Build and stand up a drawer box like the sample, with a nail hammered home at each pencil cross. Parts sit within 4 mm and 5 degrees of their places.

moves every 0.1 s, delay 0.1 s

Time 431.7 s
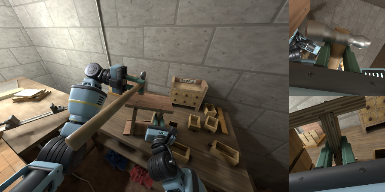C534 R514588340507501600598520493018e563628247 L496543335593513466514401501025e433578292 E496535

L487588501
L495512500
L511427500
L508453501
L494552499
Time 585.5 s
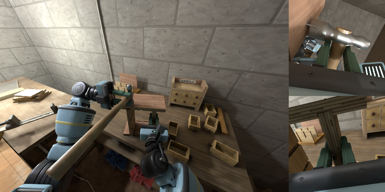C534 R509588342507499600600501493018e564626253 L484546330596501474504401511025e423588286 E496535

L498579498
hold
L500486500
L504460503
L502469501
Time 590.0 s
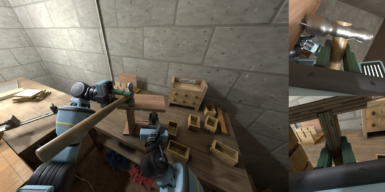C534 R509589343508499600600501492018e564626254 L483558328596495474498400508027e425601278 E496535

L503416503498500503500
L501477500e496486508
L499579499e495539470
L498575500
L499486499
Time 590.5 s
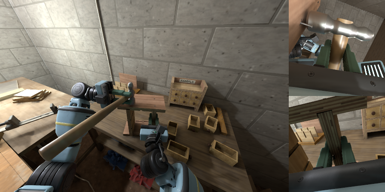C534 R509589343508499600600501492018e564626254 L483559328596495474497400508027e424601277 E496535

L503459503
L502469501
L500493499
hold
hold
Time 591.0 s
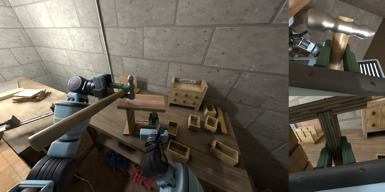C534 R509589342507499600600501493018e564626253 L484548328597498474500401510024e424595282 E496535

hold
L494497499501502501500
L486495498501503502500
L481494497502504502500
L480494496502504502500
L481493496501504503500
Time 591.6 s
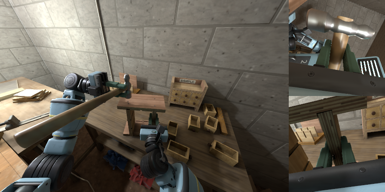C534 R509589342507499600600501493018e564626253 L478546327595501470503400508024e420592283 E496535

L484494497501504502500
L491497498
hold
hold
hold
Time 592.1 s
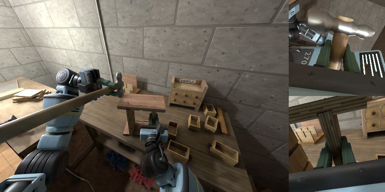C534 R509589342507499600600501493018e564626253 L472545326594503466506400507024e418589284 E496535

L501473500
L501461499e495476512
L499521499500500501500e485508491
L496599502e487550466
L496565502e495534478
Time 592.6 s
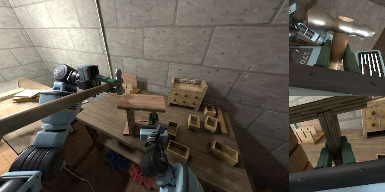C534 R508589343507499600600501493018e563626253 L472556326594504466507400507024e414594280 E496534

L501453499e501477515
L506418499e501454528
L502497499e499497501
L496590502e497545471
L496545502e499524485
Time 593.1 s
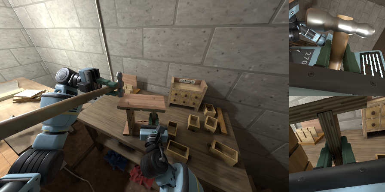C534 R508589342507499600600501493018e563626253 L471557326594503466506400507024e414595280 E496534

L501435499e502467521
L505428500e501460525
L501520499e498510493
L496592502e497546470
L497524501e499513491
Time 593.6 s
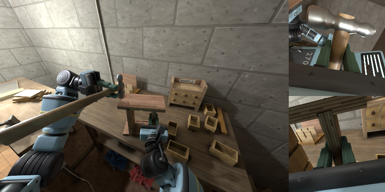C534 R509589342507499600600501493018e564626253 L471558326594503465506400507025e414595279 E496535

L503421499e502458526
L505441500
L499543500
L495589502
L498500500
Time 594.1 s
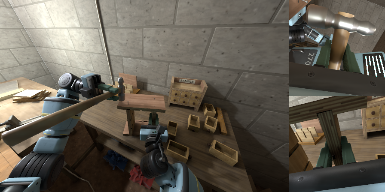C534 R509589342507499600600501493018e564626253 L471559326594501466504400507025e415596279 E496535

L505415499e500452529
L504455499e497474515
L498562500e496530479
L495586503e498544472
L498503500e500503498
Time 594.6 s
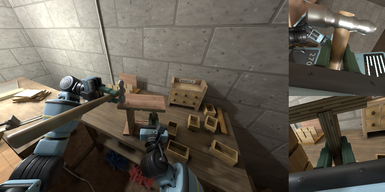C534 R509589342508499600600501492018e564626253 L471559326594501465503400506025e415596279 E496535

L504457500e499477516
L504464500
L500489500
hold
hold
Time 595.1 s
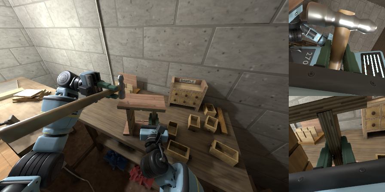C534 R509589342507499600600501493018e564626253 L472547326594504466507401508024e414590283 E496535

hold
L501488500
L500478499502500500500
L501473498506498500500
L502474498510496499500
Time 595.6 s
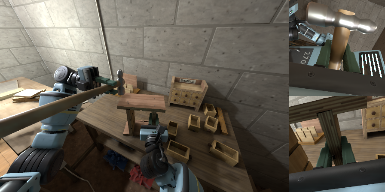C534 R509589342507499600600501493018e564626253 L472540326594505467507400504024e414586285 E496535

L503480498515495499500
L504487498517494499500
L504491498517494499500
L504491497517494499500
L504491495517494499500
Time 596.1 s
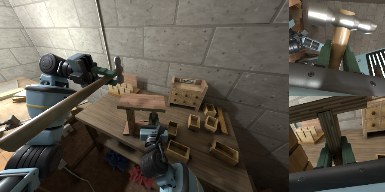C534 R509589342507499600600501493018e564626253 L474533325597512480507403475024e414584286 E496535

L505492494517494499500
L506492492517494499500
L507492490517493499500
L508492489517493498500
L508492489517494498500
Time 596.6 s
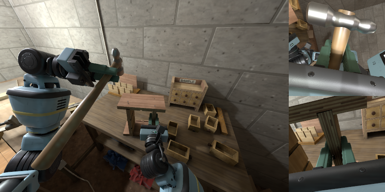C534 R509589342507499600600501493018e564626253 L478528320599514496510416446024e413587285 E496535

L507492490517494499500
L507491490517493499500
L507491489517493498500
L507491489517494498500
L507491489517494498500
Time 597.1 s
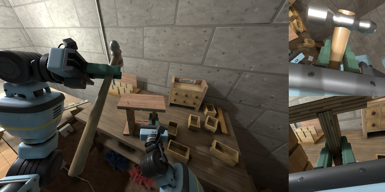C534 R509589342507499600600501493018e564626253 L482524314599510513516437424024e414590283 E496535

L508492490517494499500
L507496492517494499500
L506500495517494500500
L505505499517493501500
L504508501517493501500
